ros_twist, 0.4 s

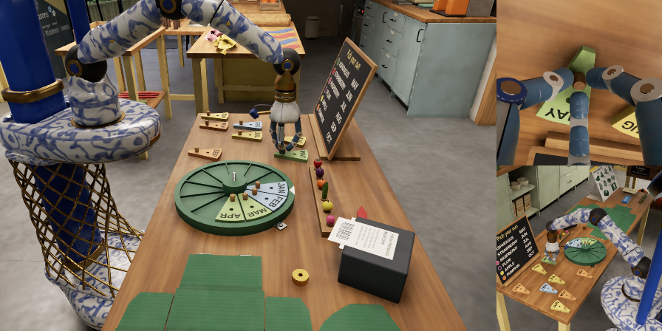R 629 95 34, 1 0 -100, 1 100 0, 15, tips 0 -15 147, 13 8 146, -14 8 146. Base. Camera 824 -860 527, -26 83 -50, 95 30 0

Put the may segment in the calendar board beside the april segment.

twist: {linear: {x: 0.000, y: 0.000, z: -0.007}, angular: {x: 0.00, y: 0.00, z: -0.02}}
gripper: {position: 0.000}
thumb: {thumb_x: 0.000, thumb_y: 0.024, thumb_z: -0.011}
index: {index_x: -0.029, index_y: -0.018, index_z: -0.014}
middle: {middle_x: 0.029, middle_y: -0.016, middle_z: -0.014}
cmd_vel: {linear: {x: 0.000, y: 0.000}, angular: {z: 0.000}}
